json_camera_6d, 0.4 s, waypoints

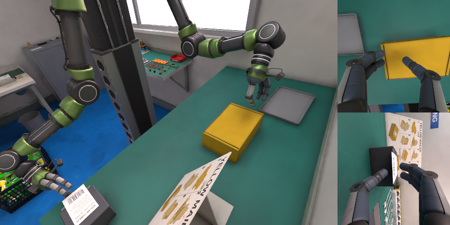R -347 273 562, 93 24 -27, -1 -74 -67, 26, tips 0 -22 145, 12 21 146, -12 21 146. L 359 -51 662, 26 81 53, -79 49 -36, 38, tips 0 28 145, 12 -27 147, -12 -27 147. Base. Camera 602, -12 -77 -63
{"right": {"position": [-0.347, 0.273, 0.562], "rotation": [0.359, -0.627, 0.691, -0.006, -0.742, -0.670], "gripper": 0.026, "thumb": [0.000, -0.022, 0.145], "index": [0.012, 0.021, 0.146], "middle": [-0.012, 0.021, 0.146]}, "left": {"position": [0.359, -0.051, 0.662], "rotation": [0.551, 0.328, -0.767, -0.793, 0.491, -0.360], "gripper": 0.038, "thumb": [0.000, 0.028, 0.145], "index": [0.012, -0.027, 0.147], "middle": [-0.012, -0.027, 0.147]}, "base": [0.000, 0.000, 0.000]}

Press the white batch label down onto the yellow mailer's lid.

{"right": {"position": [-0.332, 0.276, 0.557], "rotation": [0.359, -0.627, 0.691, -0.017, -0.745, -0.667], "gripper": 0.026, "thumb": [0.000, -0.022, 0.145], "index": [0.012, 0.021, 0.146], "middle": [-0.012, 0.021, 0.146]}, "left": {"position": [0.359, -0.051, 0.662], "rotation": [0.551, 0.329, -0.767, -0.793, 0.491, -0.360], "gripper": 0.038, "thumb": [0.000, 0.028, 0.145], "index": [0.012, -0.027, 0.147], "middle": [-0.012, -0.027, 0.147]}, "base": [0.000, 0.000, 0.000]}
